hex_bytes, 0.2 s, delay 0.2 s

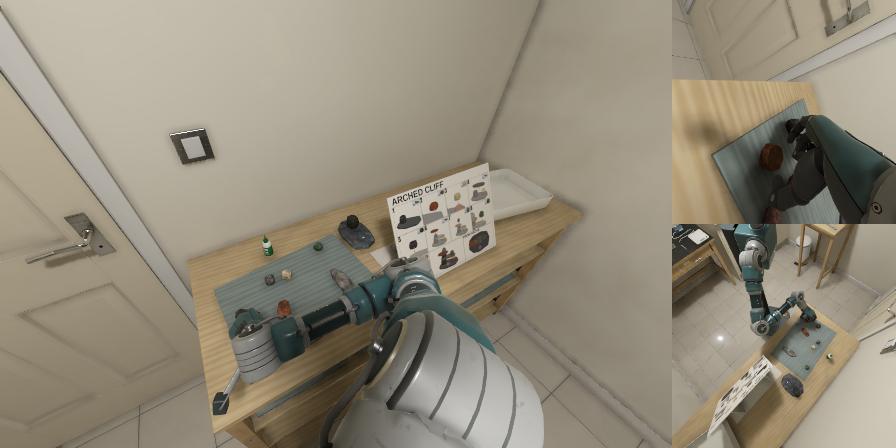R -191 637 288, 20 93 32, -84 0 54, 35, tips 15 13 110, 15 81 111, 6 43 74, -10 40 66, -22 39 60. Base. Head -57 41. Camera 671, 0 66 75, 100 0 0

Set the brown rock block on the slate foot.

81F7FF837800800800A3F800800800800800800800800800800800800800800800800800800800800
